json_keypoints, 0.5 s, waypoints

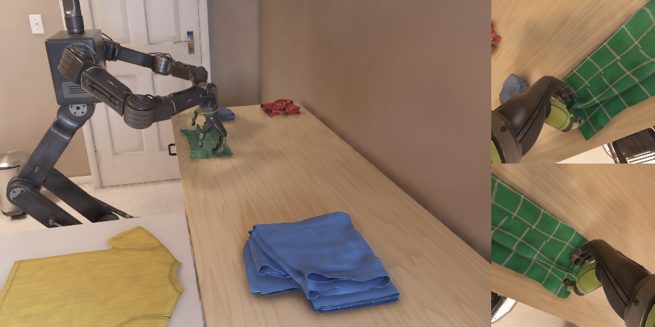R 472 -245 812, -49 0 -87, 87 0 -49, 40, tips 15 19 124, 21 74 125, 4 75 125, -13 75 122, -28 76 109. L 468 14 813, -51 1 -86, -86 -2 51, 40, tips 15 -19 124, 21 -74 125, 4 -75 125, -13 -75 122, -28 -77 109. Base. Camera 315 -1762 1423, 18 89 -41, 98 -20 -2
{"right": {"points": [530.8, -245.4, 917.0, 445.8, -245.4, 827.1, 498.2, -245.3, 797.7], "thumb": [15.0, 19.4, 124.1], "index": [21.3, 74.5, 125.5], "middle": [4.2, 74.5, 125.4], "ring": [-12.5, 74.9, 121.6], "little": [-27.7, 76.4, 108.9]}, "left": {"points": [528.5, 12.8, 915.9, 441.5, 13.1, 827.9, 493.5, 14.2, 797.2], "thumb": [15.0, -19.1, 124.4], "index": [21.0, -74.2, 125.3], "middle": [3.8, -74.8, 124.9], "ring": [-12.6, -74.7, 121.8], "little": [-27.7, -76.7, 109.1]}, "base": [0.0, 0.0, 0.000]}

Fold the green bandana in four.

{"right": {"points": [538.6, -243.2, 915.1, 447.3, -243.8, 831.5, 497.4, -244.0, 798.4], "thumb": [14.9, 19.5, 124.1], "index": [21.3, 74.4, 125.5], "middle": [4.3, 74.8, 124.9], "ring": [-12.7, 75.8, 122.1], "little": [-27.9, 76.2, 109.2]}, "left": {"points": [536.0, 11.2, 913.8, 443.1, 11.7, 832.0, 493.2, 12.8, 797.7], "thumb": [15.0, -18.5, 124.4], "index": [20.9, -74.5, 125.9], "middle": [3.8, -74.6, 124.8], "ring": [-12.6, -74.4, 121.4], "little": [-27.6, -76.5, 109.0]}}
